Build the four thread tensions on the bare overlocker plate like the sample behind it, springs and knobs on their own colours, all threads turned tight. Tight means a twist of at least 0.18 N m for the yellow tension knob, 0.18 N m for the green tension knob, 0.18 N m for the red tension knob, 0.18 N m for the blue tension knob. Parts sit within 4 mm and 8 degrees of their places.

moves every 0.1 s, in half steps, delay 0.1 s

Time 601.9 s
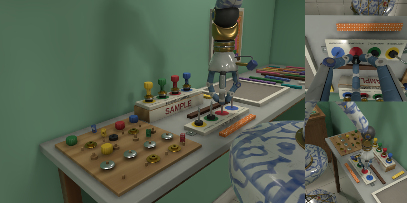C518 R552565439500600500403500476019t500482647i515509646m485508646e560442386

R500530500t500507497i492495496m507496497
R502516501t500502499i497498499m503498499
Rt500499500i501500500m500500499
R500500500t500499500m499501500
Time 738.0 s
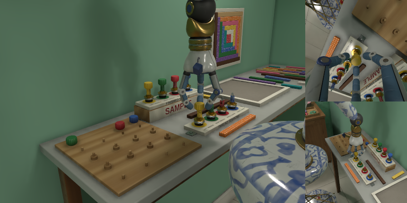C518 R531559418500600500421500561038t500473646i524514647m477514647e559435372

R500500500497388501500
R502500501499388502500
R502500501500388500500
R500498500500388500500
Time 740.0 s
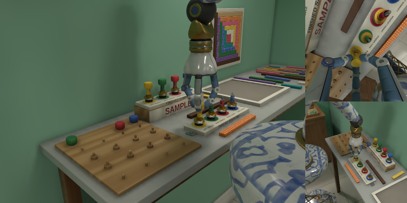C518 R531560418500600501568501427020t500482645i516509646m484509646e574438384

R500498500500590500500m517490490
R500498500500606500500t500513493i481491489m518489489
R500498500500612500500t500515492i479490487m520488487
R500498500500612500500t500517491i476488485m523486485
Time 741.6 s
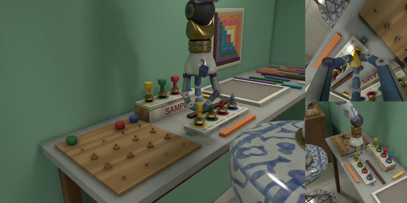C518 R531561418500600500423500564019t500482645i516508645m485509646e560436375

R502496501501614498500
R503496499501614498500
R501496498503612499500
R503496499502612501500
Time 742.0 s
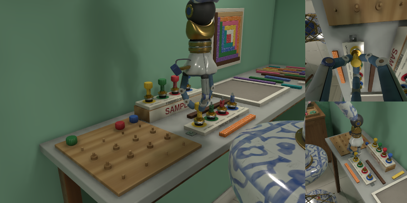C518 R531561418500600499493501600019t500482645i516508646m485509646e556436372

R501496498500612500500
R501496498500614500500
R501496498500614500500
R501496498500612500500
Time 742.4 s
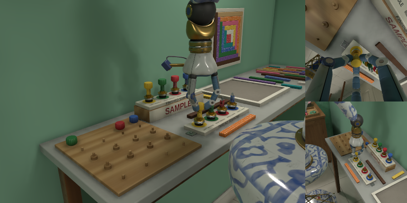C518 R531561418500600500568501574019t500483645i516508646m485509646e552436370

R501496498501612498500i474490485
R501496498501612498500
R501496498500612500500
R501496498500614500500
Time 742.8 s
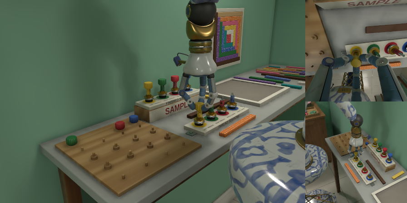C518 R531561419500600500600500502019t500483645i515509646m484509646e548437367

R501496498500614500500e466510475
R499496497500610500500t500513493i482493490m518489489
R499496497500596500500t500504499i495498498m506497498
R499496497500578500500t500499500i501500500m499500500
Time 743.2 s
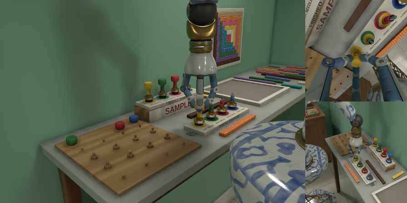C518 R531561419499600500571501429020t500482645i515509646m484509646e541439363

R499496497500546500500t500499500i501501500m499500500
Rt500499499i500501499m498500499
Rt500499499i500502499m498501499
Rt500495500i504504500m495503500
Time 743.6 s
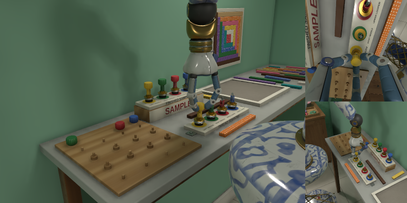C518 R531560418499600500540501408025t500479646i519509646m483510646e539440361

Rt500493500i505504500
R500498500500488500500t500495501m496502501
R502498501500460500500
R502496501500428500500
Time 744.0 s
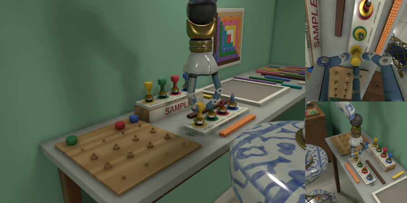C518 R531560418499600500543500410036t500473646i523513646m478513646e539440361

R500496500500404500500
R500496500500392500500
R500498500500388500500
R500498500500388500500
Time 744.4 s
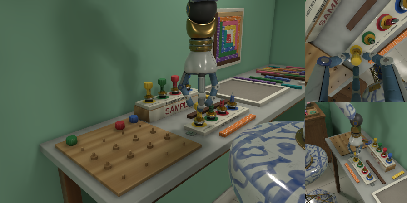C518 R531560418499600500588501452038t500473647i524514646m477513646e544438364

R500498500500388500500
R500500500500388500500
R500500500498388499500
R500500500498388499500
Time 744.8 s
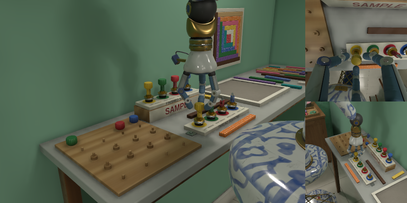C518 R531560418500600500595500530038t500473647i524514646m477513647e549437367

R502498501500388500500
R502500501499388502500
R500500500497388501500
R499500502498388499500
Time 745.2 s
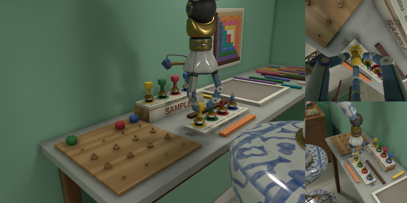C518 R531559418500600500544500590038t500473647i524514646m477513647e554436369

R500500500500386500500
R500500500500386500500
R500500500500388500500
R500498500498388499500
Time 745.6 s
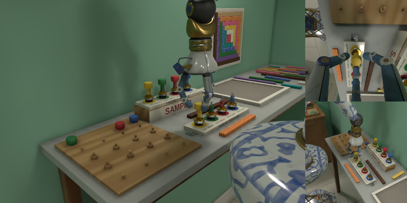C518 R531560418500600500465500594038t500473647i524514646m477513647e557436372

R500498500497388501500
R500500500497388501500
R500500500500388500500
R500500500500388500500
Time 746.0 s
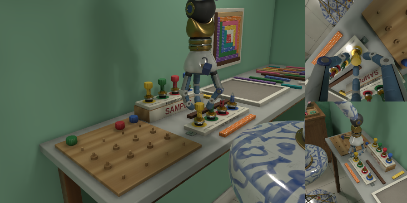C518 R531560418500600499408500540038t500473647i524514646m477513647e561436374

R500500500500388500500
R502500501500388500500
R500500500498386499500
R500500500498386499500
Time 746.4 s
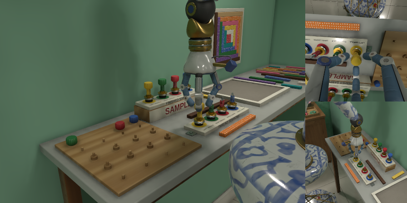C518 R531560418500600500408500462038t500473647i524514646m477513647e565436376

R500500500500388500500
R501500498499388502500
R501500498497388501500
R500500500498388499500
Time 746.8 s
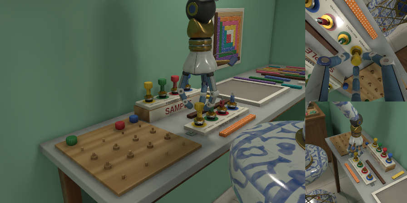C518 R531560418500600501464501407038t500473647i524514646m477513647e569436379

R499502502500388500500
R500504500500392500500t500504500i497498500m504498500
R502504501500404500500t500510500i492495500m509495500
R500502500499428502500t500512500i491494500m510494500e524508518
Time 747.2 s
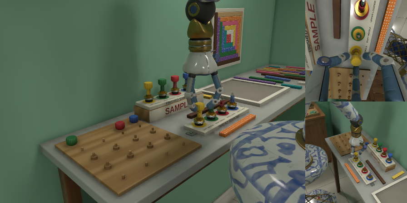C518 R531560418500600500542500409036t500474647i523513646m478513647e573437383

R500502500499462502500t500505500i491495500m505497500
R502502501500488500500i499500500m502499499
R501500498t500508496i492495495m511495494
Rt500516492i483490489m521489487
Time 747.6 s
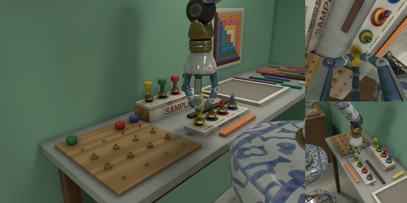C518 R531560419500600500570500428023t500481647i517510647m482509648e576438385

R501500498500512500500t500523488i475485483m528485481e507502504
R503498499500542500500
R503498499500572500500t500521489m526486483
R503498499500596500500
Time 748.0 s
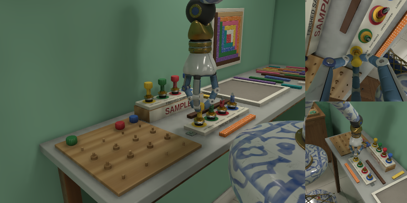C518 R531561418500600500561501421019t500483646i516509646m485508646e576439385

R503496499500610500500
R501496498500614500500
R501498498500614500500
R501496498500616500500
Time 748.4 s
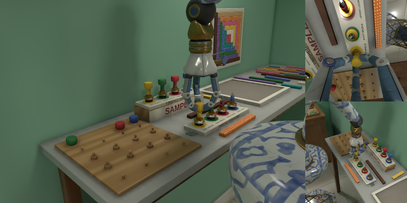C518 R531561419500600501493500400019t500483646i516509646m485508646e572437382

R501496498500616500500
R501496498500616500500
R501496498500614500500
R501496498500614500500
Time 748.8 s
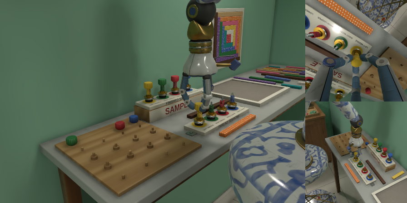C518 R531561419500600500423500437019t500483646i516509646m485508646e567436379

R501496498500616500500
R499496497500616500500
R498496499500614500500
R498496499500614500500
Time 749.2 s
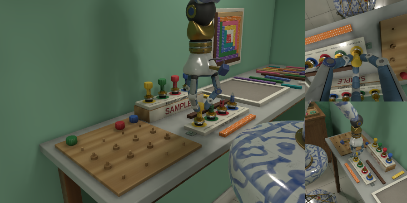C518 R531561419500600500401500512019t500483646i516509646m485508646e563436377

R498496499502614501500
R498496499502614501500
R498496499500614500500
R500496500500614500500
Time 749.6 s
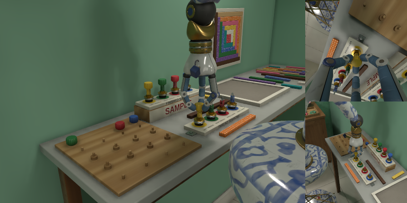C518 R531561418500600500441500580019t500483646i516509646m485508646e560436374

R500496500503612499500
R499496502503612499500
R499496502502614501500
R499496502502614501500
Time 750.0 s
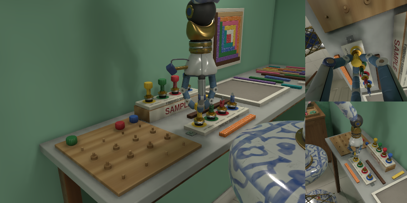C518 R531561418500600500517500599019t500483646i516509646m485508646e556436372

R500496500500612500500
R500496500500612500500
R500496500501612498500
R500496500501612498500
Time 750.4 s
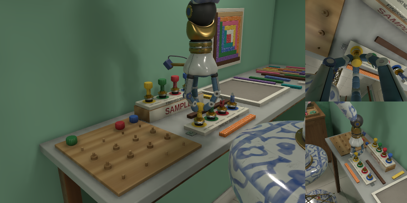C518 R531561418499600499583501555019t500483646i516509646m485508646e552437370

R502496501501614498500
R502496501503614499500
R502496501503612499500
R502496501500612500500t500520489i475486483m526487483
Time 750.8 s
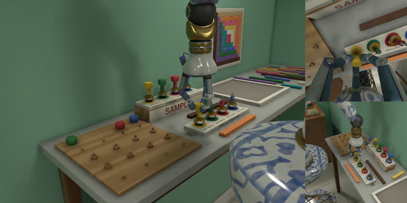C518 R531561418500600500597500478019t500483646i516509646m485508646e547438367

R500494500500608500500t500512494i484491491m517492491
R501494498500596500500t500502499i497498499m503499499
R501496498501572498500t500499500i501500500m499500500
R501496498501538498500t500499500i501501500
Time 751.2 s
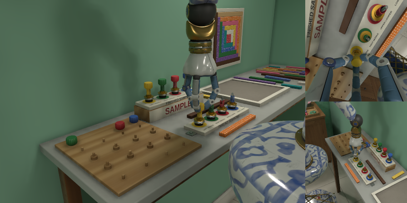C518 R531561418499600500555501417021t500482646i517509646m484509647e542439363

R500498500500512500500t500499499m499500499
Rt500499499i501501499m498501499
Rt500494499i505504499m494504499
Rt500493500m494504500
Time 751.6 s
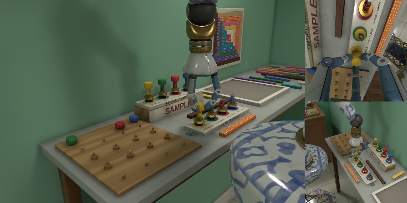C518 R531561418500600500540501408026t500479646i519510647m482510647e540440362

R501498498500486500500i504503500
R501496498500456500500t500498501i501501501
R500494500500426500500
R500496500498404499500
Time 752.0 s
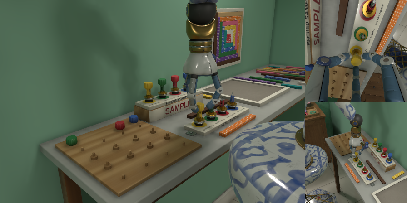C518 R531560418499600501552501415038t500473646i524514646m476513646e542439363

R500496500498392499500
R502498501500388500500
R502498501500388500500
R500500500500388500500
